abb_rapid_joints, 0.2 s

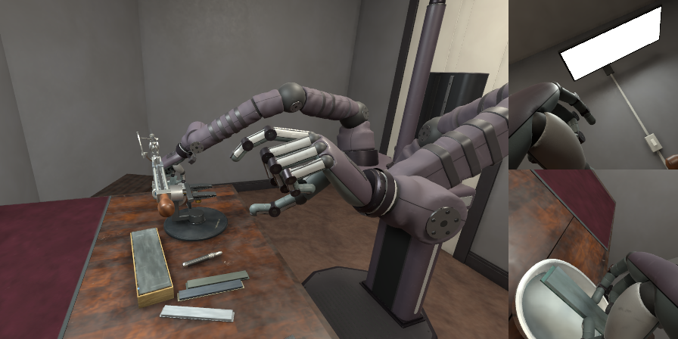R joints -22 80 -56 61 24 20 -1, 790 -322 60, -5 -26 -96, 98 -17 -1, 9, tips 16 24 122, 16 59 123, 7 37 66, -9 36 57, -23 35 52. L joints 69 39 50 107 -62 -53 5, 723 424 361, 90 -29 -33, -34 0 -94, 45, tips 15 1 140, 15 -84 140, 7 -35 80, -9 -32 70, -22 -32 63. Torso joints 539. Camera 838 744 500, -33 -88 -33, -94 33 4
T_ROB_R: MoveAbsJ [-21.8,79.5,-55.5,60.7,24.1,20.0,-0.9], vmax, fine, tool0;
T_ROB_R: g_MoveTo 9.4;
T_ROB_R: Set_thumb [16.0,23.7,121.6];
T_ROB_R: Set_index [16.3,59.0,122.8];
T_ROB_R: Set_middle [6.7,37.3,66.1];
T_ROB_R: Set_ring [-9.0,36.2,57.4];
T_ROB_R: Set_little [-23.3,35.1,52.2];
T_ROB_L: MoveAbsJ [68.7,38.9,50.4,107.3,-61.8,-53.1,5.1], vmax, fine, tool0;
T_ROB_L: g_MoveTo 45.2;
T_ROB_L: Set_thumb [15.3,0.7,139.8];
T_ROB_L: Set_index [14.8,-84.3,140.4];
T_ROB_L: Set_middle [6.9,-34.7,79.8];
T_ROB_L: Set_ring [-8.8,-32.0,69.9];
T_ROB_L: Set_little [-22.4,-31.8,62.7];
Set_torso [539.4];

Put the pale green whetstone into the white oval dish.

T_ROB_R: MoveAbsJ [-21.8,79.7,-55.5,60.8,24.3,19.4,-0.7], vmax, fine, tool0;
T_ROB_R: g_MoveTo 0.0;
T_ROB_R: Set_thumb [16.0,31.6,118.7];
T_ROB_R: Set_index [18.0,49.0,117.8];
T_ROB_R: Set_middle [6.8,37.3,66.0];
T_ROB_R: Set_ring [-9.0,36.2,58.0];
T_ROB_R: Set_little [-23.4,34.9,51.9];
T_ROB_L: g_MoveTo 45.0;
T_ROB_L: Set_thumb [14.7,0.5,139.0];
T_ROB_L: Set_index [14.9,-84.9,140.2];
T_ROB_L: Set_middle [6.9,-34.7,79.2];
T_ROB_L: Set_ring [-9.3,-32.7,69.3];
T_ROB_L: Set_little [-22.4,-31.8,62.8];
